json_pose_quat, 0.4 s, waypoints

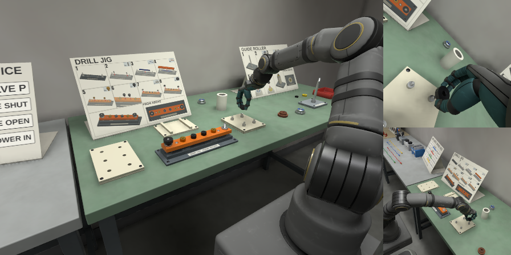R 541 -244 65, 0 0 -100, 98 -18 0, 24, tips 12 21 104, 20 57 105, 5 57 105. Base. Camera -49 383 369, 76 -48 -44, -53 -85 0
{"arm": {"position": [0.541, -0.244, 0.065], "rotation": [0.000, 0.768, 0.640, -0.002], "gripper": 0.024, "thumb": [0.012, 0.021, 0.104], "index": [0.020, 0.057, 0.105], "middle": [0.005, 0.057, 0.105]}, "base": [0.000, 0.000, 0.000]}

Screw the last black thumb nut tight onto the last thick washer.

{"arm": {"position": [0.509, -0.181, 0.099], "rotation": [0.000, 0.743, 0.670, -0.002], "gripper": 0.009, "thumb": [0.013, 0.029, 0.102], "index": [0.020, 0.054, 0.104], "middle": [0.005, 0.053, 0.104]}}
